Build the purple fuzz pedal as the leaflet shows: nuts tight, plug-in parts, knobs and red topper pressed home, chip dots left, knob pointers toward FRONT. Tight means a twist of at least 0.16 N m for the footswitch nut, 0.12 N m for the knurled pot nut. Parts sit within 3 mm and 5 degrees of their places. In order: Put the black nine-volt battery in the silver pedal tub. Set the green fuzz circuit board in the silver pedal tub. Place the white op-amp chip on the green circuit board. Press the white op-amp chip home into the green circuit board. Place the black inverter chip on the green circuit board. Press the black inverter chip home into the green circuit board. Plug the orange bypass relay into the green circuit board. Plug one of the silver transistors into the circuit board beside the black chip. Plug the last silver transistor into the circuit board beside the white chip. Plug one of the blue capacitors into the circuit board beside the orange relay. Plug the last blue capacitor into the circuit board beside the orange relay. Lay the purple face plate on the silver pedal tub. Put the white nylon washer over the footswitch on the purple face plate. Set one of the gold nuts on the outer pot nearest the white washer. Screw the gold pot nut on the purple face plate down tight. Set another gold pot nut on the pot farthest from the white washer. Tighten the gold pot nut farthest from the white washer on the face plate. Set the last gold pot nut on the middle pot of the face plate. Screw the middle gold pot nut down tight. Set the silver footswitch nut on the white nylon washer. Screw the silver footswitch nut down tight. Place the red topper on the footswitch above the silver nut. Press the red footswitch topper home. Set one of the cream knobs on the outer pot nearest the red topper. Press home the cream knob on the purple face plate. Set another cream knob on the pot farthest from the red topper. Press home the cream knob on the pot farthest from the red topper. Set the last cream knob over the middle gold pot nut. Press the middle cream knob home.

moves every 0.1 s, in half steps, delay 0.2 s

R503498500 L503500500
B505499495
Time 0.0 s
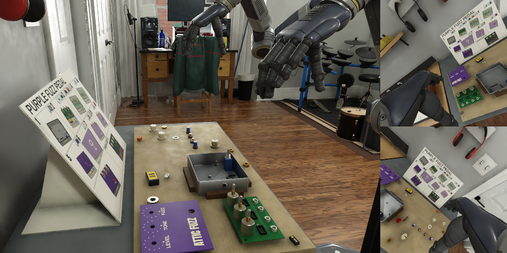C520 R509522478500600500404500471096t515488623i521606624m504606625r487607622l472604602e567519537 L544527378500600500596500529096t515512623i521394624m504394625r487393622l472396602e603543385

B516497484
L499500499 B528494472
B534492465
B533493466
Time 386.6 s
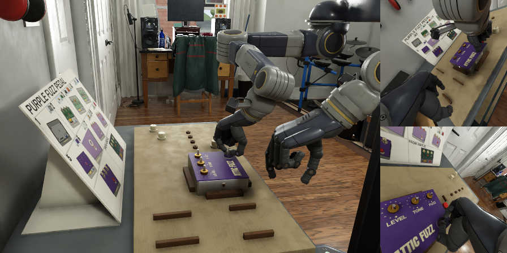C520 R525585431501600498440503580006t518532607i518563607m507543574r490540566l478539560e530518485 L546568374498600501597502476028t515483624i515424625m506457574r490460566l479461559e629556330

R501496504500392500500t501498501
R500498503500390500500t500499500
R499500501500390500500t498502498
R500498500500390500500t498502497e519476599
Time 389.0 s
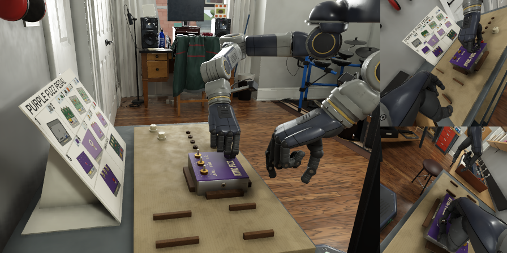C520 R525585430500600503510503401005t517532605i519561606m507543574r490540566l478539560e537523528 L547568374498600501597502476028t515483624i515424625m506457574r490460566l479461559e629556330

R503508506500562500500e496440487
R503508506500560500500t501499502i498504504
R504510504500564500500t501498502
R504510504500572500500i498505504
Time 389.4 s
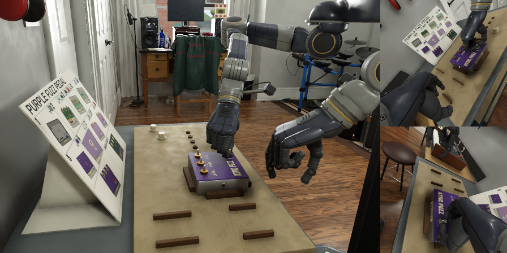C520 R525585430501600503462503407005t517532605i518561606m507543574r490540566l478539560e537509528 L546568374498600501597502476028t515483624i515424625m506457574r490460566l479461559e629556330

R504510504500580500500i498505505e482540464
R504510504500590500500t501498502e478536438
R503510503501602501500i498506505e473542415
R503510503501610501500t501498502e474542399
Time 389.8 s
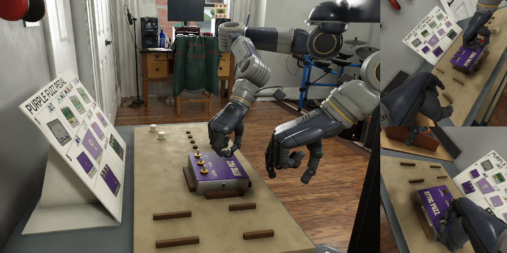C520 R525585431502600501419503442005t517532606i518561606m507543574r490540566l478539560e535514523 L546568374498600501597502476028t515483624i515424625m506457574r490460566l479461559e629556330

R504510501500612500500i498507505e483542394
R504510501500610500500t501498502i498508505e491532397
R506512503503610500500i498508505e496494398
R506510503503610500500i498509505e500454402
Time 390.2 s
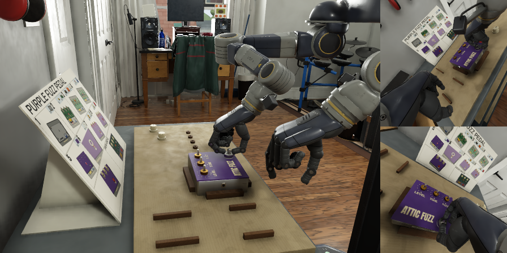C520 R525585431503600499402503519006t517532606i518561607m507543574r490540566l478539560e530522504 L546568374498600501597502476028t515483624i515424625m506457574r490460566l479461559e629556330

R504506501500608500500e504444415
R503506503500574500500i498509506e508462448
R501506504500530500500
Ri498508505
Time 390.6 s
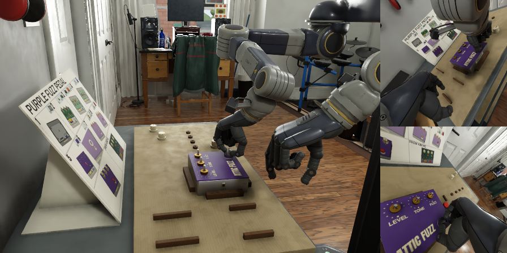C520 R526585430502600498444503583007t518531607i518563608m507543574r490540566l478539560e530515484 L546568374498600501597502476028t515483624i515424625m506457574r490460566l479461559e629556330

Rt500500499
Rt499501499i499501501
R500502503500498503500t499499499i501497496
R499496504500464503500t499495501i501499496e501458507
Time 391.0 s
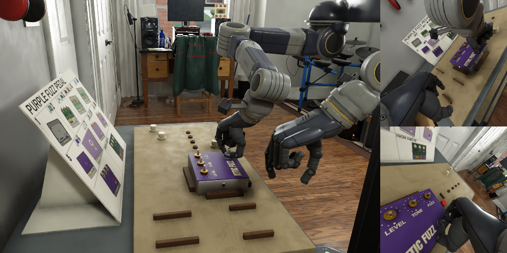C520 R526585431502600498449503586012t518530607i516570612m507543574r490540566l478539560e531513481 L546568374498600501597502476028t515483624i515424625m506457574r490460566l479461559e629556330

R499488504499424501500t499495500
R499488504500402500500t500497500i500501499e498452552
R500494503500396500500t500500499e498468569
R499498501500396500500
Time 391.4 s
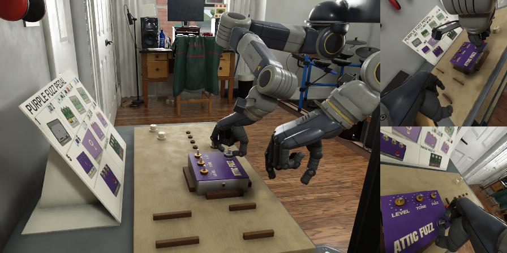C520 R525584431502600499421502561016t517525607i517568608m507543574r490540566l478539560e531507484 L546568374498600501597502476028t515483624i515424625m506457574r490460566l479461559e629556330

R500500500499398499500e507474588
R500502500499398499500e514472589
R500506500499396501500e519478591
R500510500499398501500e522476579
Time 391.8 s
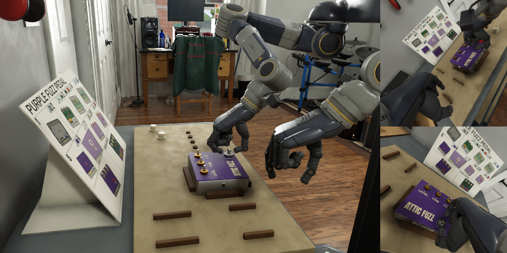C520 R525584431503600501401503487015t517526606i517568608m507543574r490540566l478539560e531500501 L546568374498600501597502476028t515483624i515424625m506457574r490460566l479461559e629556330

R501510501499402499500e523466553
R499506501499432499500
R496500499497472500500
hold
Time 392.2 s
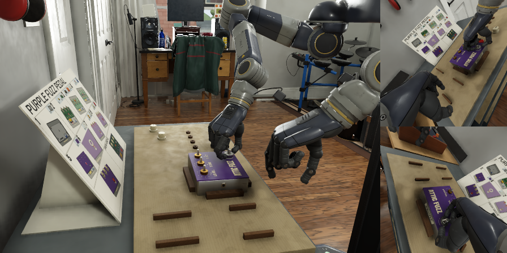C520 R525587431502600503436503423015t517526606i517568608m507543574r490540566l478539560e535494516 L546568374498600501597502476028t515483624i515424625m506457574r490460566l479461559e629556330

hold
R500498503500504500500t500502500i500498500
R500498503500508500500t500505500i500495500
R501500501500526500500
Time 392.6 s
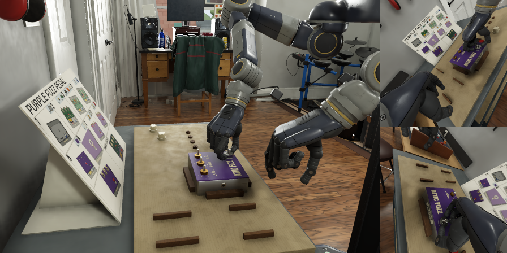C520 R525587431502600502441503420015t517526606i517568608m507543574r490540566l478539560e536492517 L546568374498600501597502476028t515483624i515424625m506457574r490460566l479461559e629556330

R503500500499546501500t500502500i501495500e487532487
R503500500499556501500t500498500i500499500
R501498501500560500500t502508496i502490495m500500498r500500499l501500499
R503500503500562500500t503520491i504482489m500500497r500500497l501500497e485520450
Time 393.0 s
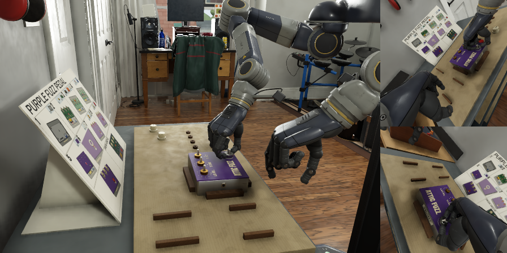C520 R525586431502600501423502437010t516528607i518564608m507543574r490540566l478539560e535496516 L546568374498600501597502476028t515483624i515424625m506457574r490460566l479461559e629556330

R504500501501560501500t504527485i505476483m500500497
R503500500501560501500m500500497r500500497l501500497
R503500500500560500500t504528484i506474482m500500497r500500497l501500497e489520443
R503500500500560500500m500500497
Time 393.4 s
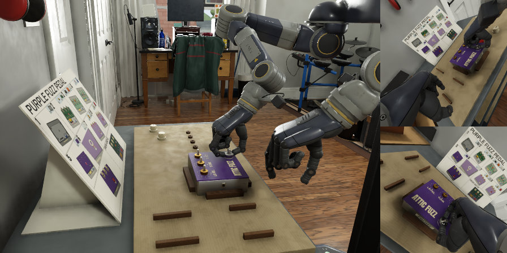C520 R525586431502600501403502477009t517529606i518563608m507543571r490540563l479539557e532501507 L546568374498600501597502476028t515483624i515424625m506457574r490460566l479461559e629556330

R501500501500558500500m500500497r500500497l500500498
R501502501500536500500
Rt505527483i506473480m500500497r500501497l500501498
hold
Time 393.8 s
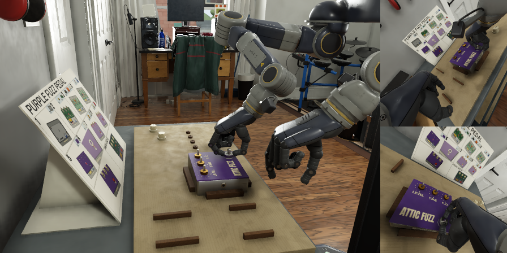C520 R525586431502600499402502519009t516530607i518564609m507543567r490540560l479539554e530506497 L546568374498600501597502476028t515483624i515424625m506457574r490460566l479461559e629556330

Re501492496
Rm500501498r500501498l500501499
hold
R501500501
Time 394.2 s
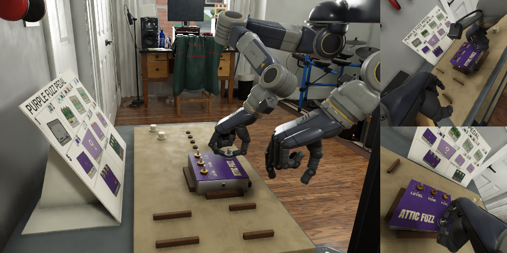C520 R525586431502600499402502521009t516530607i518564609m507543565r490541558l479540552e530506495 L546568374498600501597502476028t515483624i515424625m506457574r490460566l479461559e629556330

Rm500501499r499501499l500501499
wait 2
Rt505524487i505476484r500501500
Rt502511496i502489495
Rt500499500i500501500r500499500
Rt500498500i500502500r500499500
R501500501t500497500i500504500
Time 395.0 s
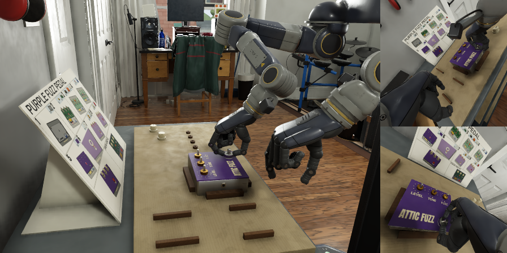C520 R525586431502600499402502521010t516530607i518564609m507545563r490543556l478542551e530505495 L546568374498600501597502476028t515483624i515424625m506457574r490460566l479461559e629556329

Rt500496500i499504500
hold
Rt500499500m500499504r500499502l501498502
R501498501500498500500t501500500i500500499m500499506r500499506l501497503
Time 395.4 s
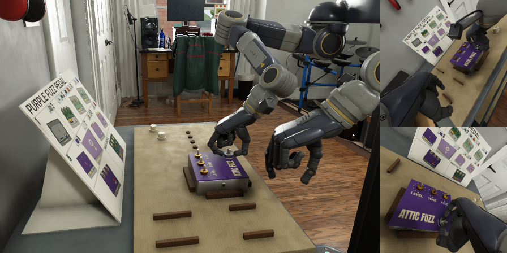C520 R525586431502600500402502521015t516527607i518568609m507545563r490542556l478542551e530505495 L546568374498600501597502476028t515483624i515424625m506457574r490460566l479461559e629556329

R499500501500466500500m500500506r500499505l500499504
R497500500500426500500m500500506l500499503e506478564
R499500501500406500500m500499505r500500502
R500500503499400499500m500499504r500500502l501500502e520470589
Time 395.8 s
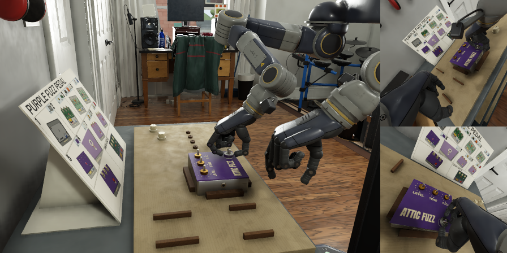C520 R525586431502600500401502511016t516525607i517568608m507544568r490541561l478539554e530505497 L546568374498600501597502476028t515483624i515424625m506457574r490460566l479461559e629556330

R501500501499400499500r500500502l501500502
R501498501500402500500r500500502e526454553
R500498500499432501500r500500502l500500502
R499496499496472501500r500500502
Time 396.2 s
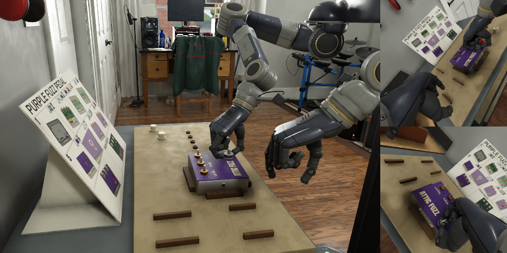C520 R525587431503600502419503442016t516525607i517568608m507543574r490541563l479539557e534498515 L546568374498600501597502476028t515483624i515424625m506457574r490460566l479461559e629556330

Rl500500502
R501498501500500500500
hold
Rt501502500i500498500
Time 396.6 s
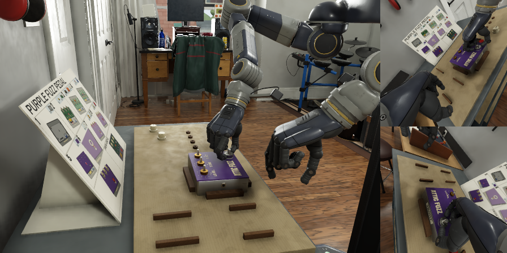C520 R525587431501600502440502420016t516525607i517568608m507543574r490540566l478539559e536493518 L546568374498600501597502476028t515483624i515424625m506457574r490460566l479461559e629556330

Rt501505500i500495500
R501500501500504500500i501495500
R501500501500520500500t500501500i500495500
R501500501500542500500t500498499i501495500e489524491
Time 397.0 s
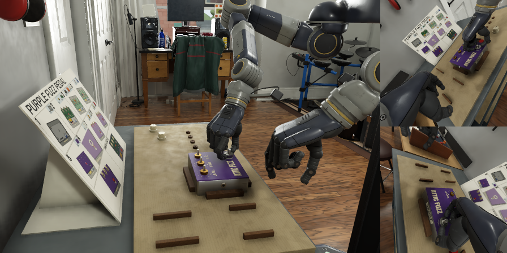C520 R525586431501600502440503420013t517527607i517566608m507543574r490540566l478539560e536493518 L546568374498600501597502476028t515483624i515424625m506457574r490460566l479461559e629556330

R503500503500554500500t501506497i501493497m500500499r500500499l500500499
R503500503500558500500t502517492i503485490m500500497r500500497l501500498e485524467
R504500504500560500500t504526486i505477483l501500497
R503500503500562500500t505527485i506476482m500500497r500500497e485520447
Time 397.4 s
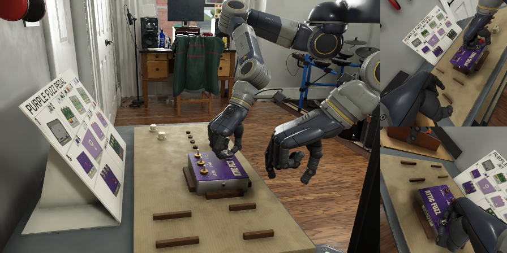C520 R525587431502600502421503438011t517527606i518562609m507543574r490540566l478539559e534498516 L546568374498600501597502476028t515483624i515424625m506457574r490460566l479461559e629556330

R503500503500562500500t506528484i506474481m500500497r500500497l501501497
R503500503500560500500m500500497r500500497
R503500503501562501500m500500497r500500497l500500498e491520445
R501502501501562501500t509528483m500500497r500501497l500500498
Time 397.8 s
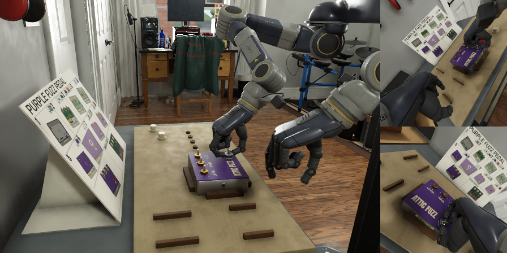C520 R525586431503600500402503479009t514529607i518563609m507543570r490540562l479539556e531502506 L546568374498600501597502476028t515483624i515424625m506457574r490460566l479461559e629556329

R501502499500542500500
R501502499500518500500m500500497r500501498l500501498
hold
Rm500501498r500501498
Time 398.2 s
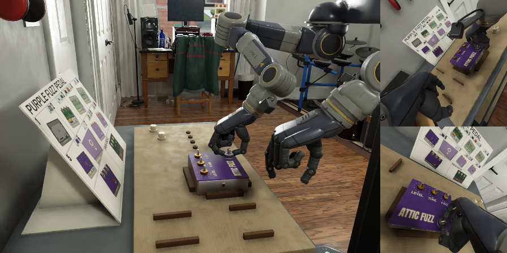C520 R525586431502600500402502520008t512530607i519562608m507543566r490541558l479540553e530507496 L546568374498600501597502476028t515483624i515424625m506457574r490460566l479461559e628556329

R501500501
Rt511527482m500501499r499501499l500501499
hold
hold
hold
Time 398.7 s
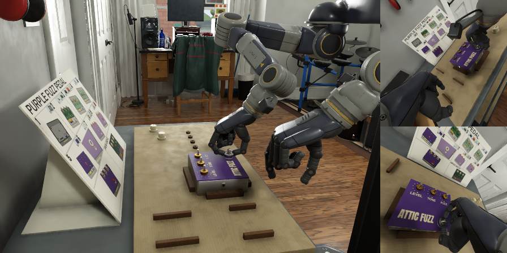C520 R525586431502600500402502521009t512530607i519562608m507544563r490542556l478541551e530507496 L546568374498600501597502476028t515483624i515424625m506457574r490460566l479461559e629556329

R501500501500500500500
hold
hold
hold
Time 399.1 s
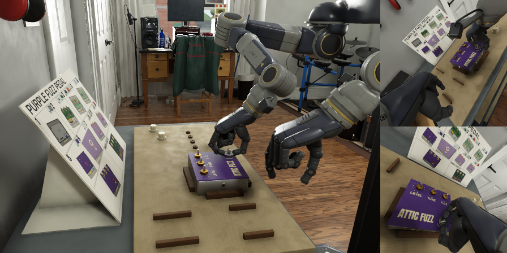C520 R525586431503600500402503521009t513530607i519563608m507545563r490542556l478542551e530507496 L546568374498600501597502476028t515483624i515424625m506457574r490460566l479461559e629556329

Rt507518491i502483490
Rt501503499i500496499
Rt498499500i498501500
R501500496t497497500i496502500
Rt499496500i499504500
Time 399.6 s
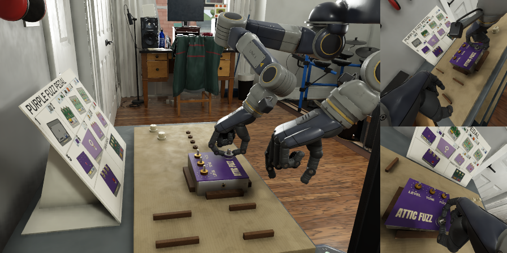C520 R525586432503600500402503521009t515530608i524563609m507545563r490542556l478542551e530507496 L546568374498600501597502476028t515483624i515424625m506457574r490460566l479461559e629556329

Rt501495500i499505499m500500502r500499501l500499501
Rt503498499i498504499m500499506r500497503l501498503
Rt504500499i498502499r500499506l501498505
R501500501500484500500m500500506r500499505
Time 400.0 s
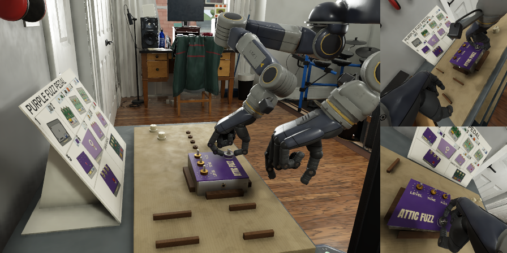C520 R525586431503600500402503521015t512526608i519567609m507545563r490542556l478541551e530507496 L546568374498600501597502476028t515483624i515424625m506457574r490460566l479461559e629556329

R499502499500446500500t502501500m500500506
R497502500500414500500r500500502l500500502e510474574
R499498501499400501500t501500500r500500502e519466585
R500498500499400499500i500499500r500500502l500500502
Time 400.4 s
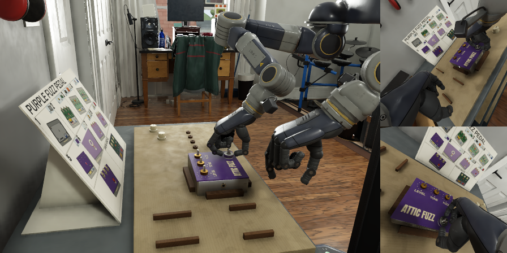C520 R525587431503600501400503503016t516526607i517569608m507544571r490540562l479539556e530506500 L546568374498600501597502476028t515483624i515424625m506457574r490460566l479461559e629556329

R500498500499404499500r500500502e525466568
R500498500499414501500r500500502l501500502
R500496500499450501500
R500498500497484500500
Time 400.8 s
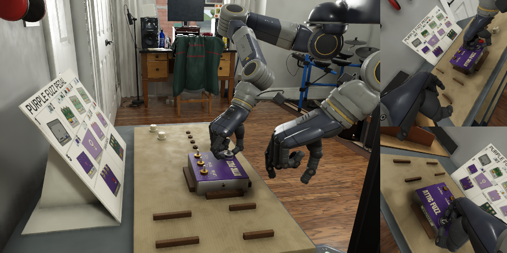C520 R525587431503600503424504435015t517526607i517568608m507544574r490540565l478539558e534498516 L546568374498600501597502476028t515483624i515424625m506457574r490460566l479461559e629556329

R501498501
hold
Rt501505500i501495500
R501500501500502500500e500496494
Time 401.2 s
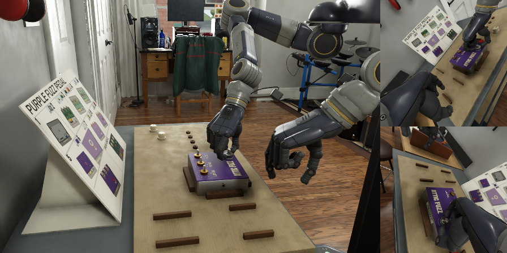C520 R525587431501600502441503420015t517526607i517568608m507544574r490540566l479539560e536495519 L546568374498600501597502476028t515483624i515424625m506457574r490460566l479461559e629556329

R501500501500508500500i500495500
R501500501500528500500t500504498i501494498l500500499
R503500500500548500500t501515493i503485492m500500498r500500497l500500498e486530483
R501500501500558500500t503524487i505478485m500500497l501500497
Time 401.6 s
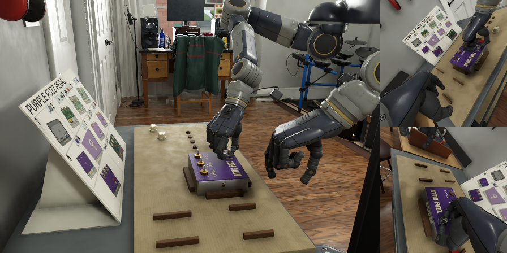C520 R524587431502600502438503421011t518529607i518565608m507544574r490540566l479539560e536495519 L546568374498600501597502476028t515483624i515424625m506457574r490460566l479461559e629556329

R501498501500560500500t504526485i505476483m500500497r500500497e483524463
R503498503501560501500t506527484i505475483m500500497r500500497l501501497
R503500503501562501500t508527483m500500497r500500497e485518445
R501500504500562500500m500500497r500500497l500500498
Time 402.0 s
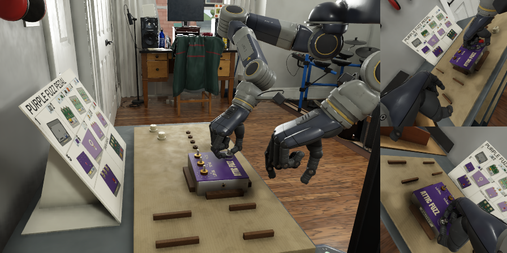C520 R525587431503600501413503452009t514530607i518563608m507544571r490540563l479539557e533501514 L546568374498600501597502476028t515483624i515424625m506457574r490460566l479461559e629556329

R501500504500562500500i505474482m500500497r500501497l500500498
R501500504500562500500e492518446
R501500504500556500500m500500497r500501498l500501498
R501500504500536500500
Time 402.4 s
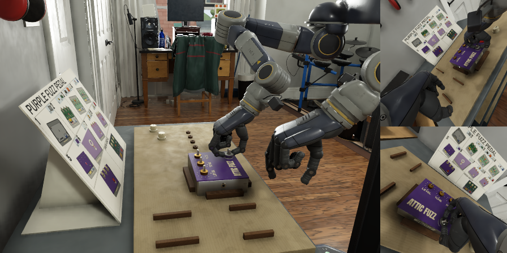C520 R525586431503600500400503495008t511531607i519563608m507544567r490540559l479540554e530506502 L546568374498600501597502476028t515483624i515424625m506457574r490460566l479461559e629556329

Rt513527482m500501498r500501498l500501498
hold
hold
R501498501500500500500m500500499r499501499l500501500
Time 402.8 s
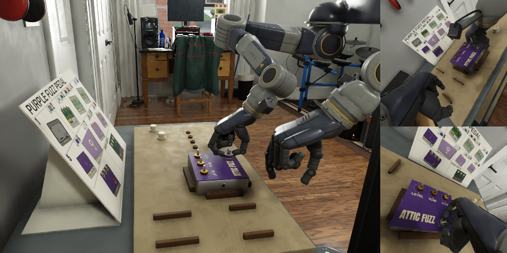C520 R525586430502600499402503521008t509531607i519563608m507544564r490541557l478541552e530508496 L546568374498600501597502476028t515483624i515424625m506457574r490460566l479461559e628556329

hold
Rt515527481
hold
Rt512523487i503478486
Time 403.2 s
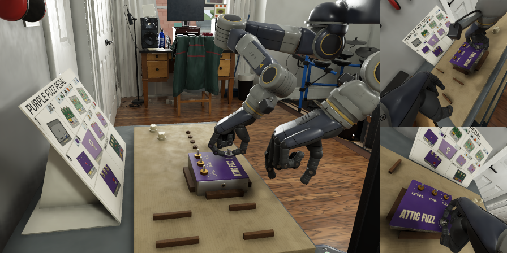C520 R525586430503600499402503520008t509531607i519564608m507545563r490542556l478542551e530508496 L546568374498600501597502476028t515483624i515424625m506457574r490460566l479461559e628556329

Rt506509496i501491496
Rt500499500i500501500
Rt500498500i500502500
Rt499496500i499504500
R501500501t499495500i499505500
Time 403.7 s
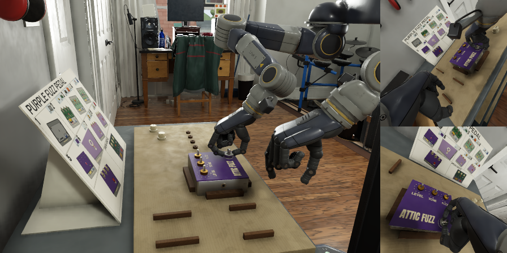C520 R525586430503600499402503520009t509531607i520563609m507545563r489542556l478542551e530508496 L546568374498600501597502476028t515483624i515424625m506457574r490460566l479461559e628556329

Rt504495500i499505500m500499505r500498503l500500502
Rt506497499i499503499m500499506r500498506l501498505
Rt506499499i499501499m500500506r500499505l501497504
R501498504t504500499m500500506l501498504
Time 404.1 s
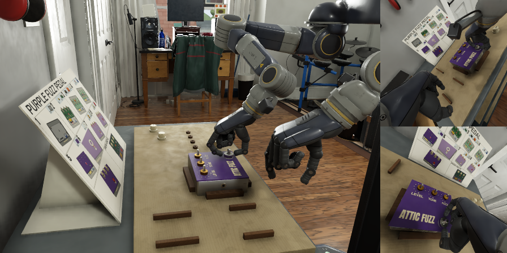C520 R525586430503600499402503521017t509525607i518569609m507544564r490542557l478542552e530508496 L546568374498600501597502476028t515483624i515424625m506457574r490460566l479461559e628556329

R501494504500502500500m499500505r500500502l500500503
R501486504t502500500
R501480501r500500502l500500502
R501476501m500500501r500500502
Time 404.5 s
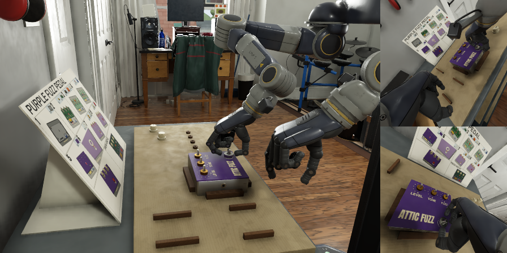C520 R525586431503600499402503521018t516524606i517570608m506544572r490541562l478539557e530508496 L546568374498600501597502476028t515483624i515424625m506457574r490460566l479461559e628556329

R503476503r500500502
R503484503r500500502
R501494501l501500501
hold
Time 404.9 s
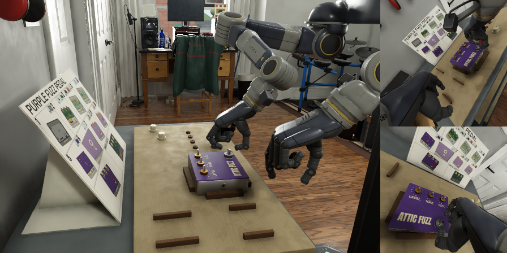C520 R525581431503600499402503522018t517524606i517570608m506544574r490540565l478539559e530506497 L546568374498600501597502476028t515483624i515424625m506457574r490460566l479461559e628556329

hold
R501474504 Lt500497500i500504500
R503446511501498501500e505464520 L500498506t500495500i500506500
R502424531501490501500e515444544 L493498527500494500500t500495500
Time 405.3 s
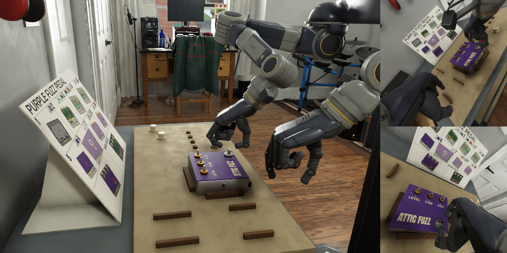C520 R525580431503600499402503522018t517524606i517570608m506544574r490540566l479539560e530505497 L546568374498600501597502476028t515483624i515424625m506457574r490460566l479461559e628556329

R504414552500484500500 L481500552500488500500i500504499
R503426578500478500500 L468500579499482501500t501486497i502515496m500500498r500499498l500499499
R505446596501472501500e545484638 L461498597499478501500t500497500i500504500m499500500r500499500l500499500
R506464606500468503500e558532653 L459498604500476500500t501491498i501508498m500500498r500500498l500500499
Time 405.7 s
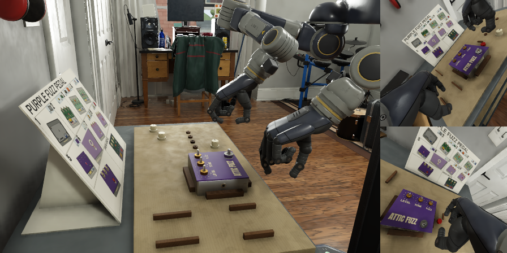C520 R525563439502600500401502513018t517524606i517570608m506544574r490540566l479539560e533495507 L543568381498600501598502482019t515477624i515431625m507457574r490460566l479461559e622556329

R506476609499466501500e574580659 L458498606500476500500t500506502i499492502m500500501r500500501l500500501
R506486612499466501500e604588655 L458498606500476500500
R504492613500466503500e637568640 L459498607500476500500t499507501
R507496613500466503500 L461500606501476501500
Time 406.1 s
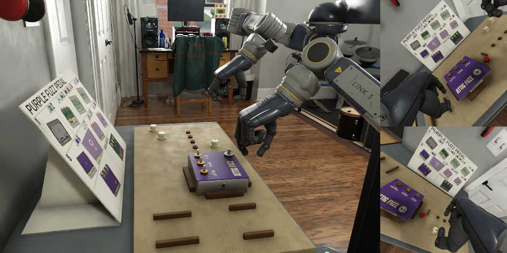C520 R526556462501600500401501488018t517524606i517570608m506544574r490540566l479539560e546501540 L533568404498600500600502499012t516472624i516434625m506457573r490460565l478461559e591552335

R507500613501466501500 L459500604501476501500t500501500
R506500612501466501500 L461506603500478500500e425480609
R504498610500466503500 L461516600499478501500e441480608
R503498598500470503500 L462530596500478503500e459492604
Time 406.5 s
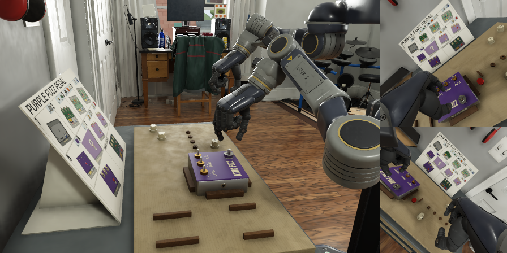C520 R527556487499600500407499463018t517524606i517570608m506544574r490540566l479539560e579515566 L523568427498600500598502518019t515477625i515430626m506457574r490459566l478461560e566548357

R503500581500476503500 L466546586501480501500e476500593
R504504555501482501500 L477560559501486501500
R504510533501488499500 L488566531501494501500
R504508513501494499500 L496556510501498501500
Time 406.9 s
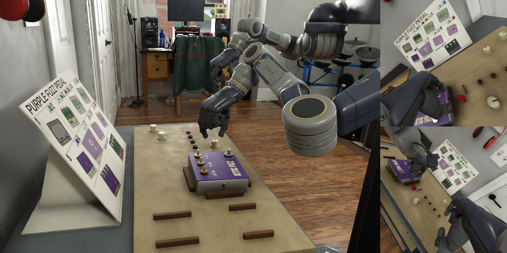C520 R527556507497600498416497445018t517524606i517570608m506544574r490540566l479539560e606526570 L515576447498600499594502534019t515477625i515430626m506457574r490459566l478461560e556545380

L500538500
L503520500
hold
hold
